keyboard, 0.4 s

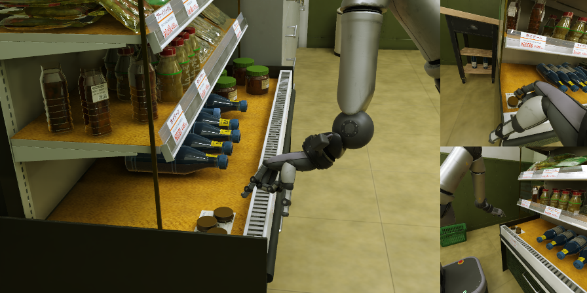R 69 493 809, -42 79 -44, -72 0 69, 56, tips 13 -7 104, 13 85 105, 5 37 62, -8 34 55. Camera 1169, -1 43 90, 100 2 0

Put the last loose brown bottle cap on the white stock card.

> d4 r4 s2
